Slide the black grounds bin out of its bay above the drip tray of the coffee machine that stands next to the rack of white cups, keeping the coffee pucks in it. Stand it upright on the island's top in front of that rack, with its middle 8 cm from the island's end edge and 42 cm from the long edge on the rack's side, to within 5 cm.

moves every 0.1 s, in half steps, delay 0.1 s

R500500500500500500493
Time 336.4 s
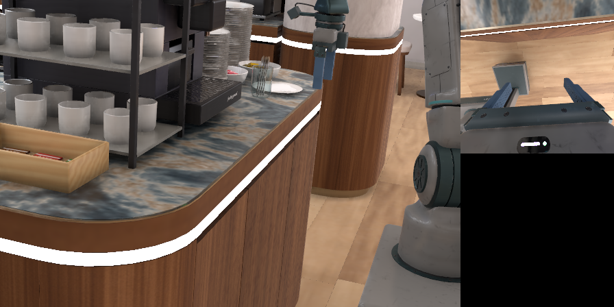C519 R558586650500600501532499595110e596512572

R499500502499504504500
R499502504496510512493
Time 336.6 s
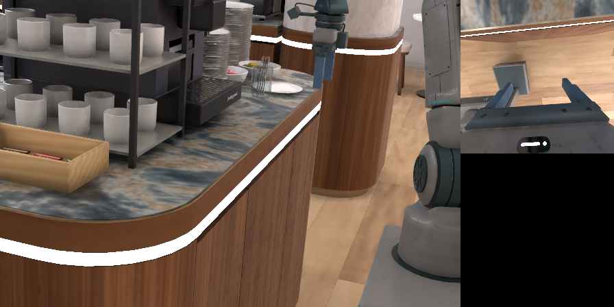C519 R558586650500600500532500595103e596512572

R498504509493516520500
R496506512489520524493
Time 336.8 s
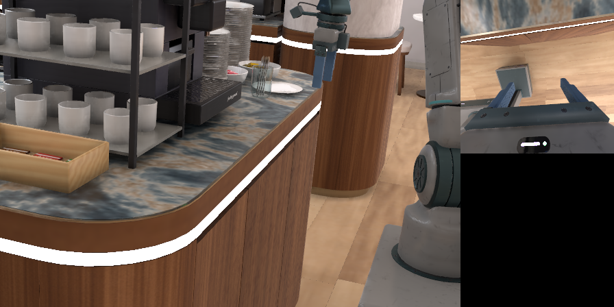C519 R558587650494600499537503593096e596512572

R491506516488522529500
R487504518488522529494
